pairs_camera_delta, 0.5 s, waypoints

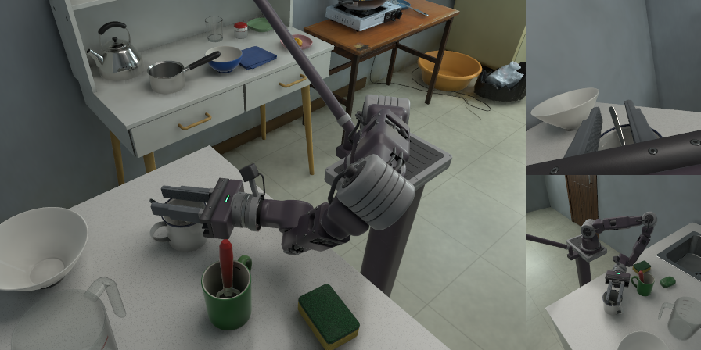R -187 48 814, -97 -10 23, 24 -64 73, 36. Camera 669, -1 -76 -65

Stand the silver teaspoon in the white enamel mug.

position x=+42 y=-42 z=-51 rotation rx=-0.1 ry=-0.1 rz=+0.3 grip=+40
